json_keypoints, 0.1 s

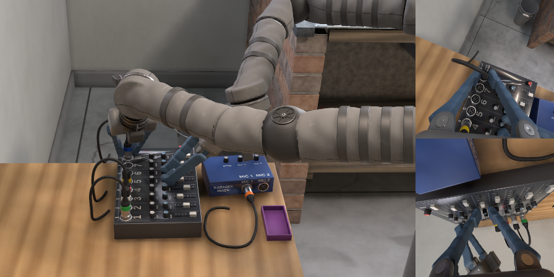R 630 -11 883, 64 12 -76, -19 98 0, 17. L 739 -87 893, 21 -49 -85, -92 -39 0, 17. Camera 457 1151 1727, 7 -84 -54, -99 -10 4
{"right": {"points": [553.6, -25.8, 974.9, 633.4, -29.7, 883.4, 626.4, 6.9, 883.3]}, "left": {"points": [714.3, -28.5, 994.6, 721.9, -93.9, 892.6, 755.9, -79.4, 892.6]}}

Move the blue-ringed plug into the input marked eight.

{"right": {"points": [554.2, -25.5, 966.4, 633.5, -29.8, 874.5, 626.5, 7.0, 874.4]}, "left": {"points": [714.1, -28.3, 994.5, 714.4, -97.1, 892.6, 763.3, -76.2, 892.6]}}
